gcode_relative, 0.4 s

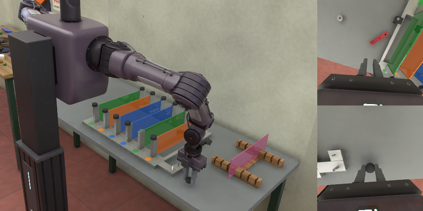R 291 -422 34, 0 0 -100, 0 -100 0, 26. L 384 358 182, 0 0 -100, 26 -97 0, 16. Base. Camera -628 -1069 891, 66 61 -44, 69 -72 6

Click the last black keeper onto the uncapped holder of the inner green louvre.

T1 G91 G1 X12.7 Y70.7 Z56.8 A0.0 B0.0 C0.0 S0.0
T2 G91 G1 X0.1 Y0.3 Z-0.2
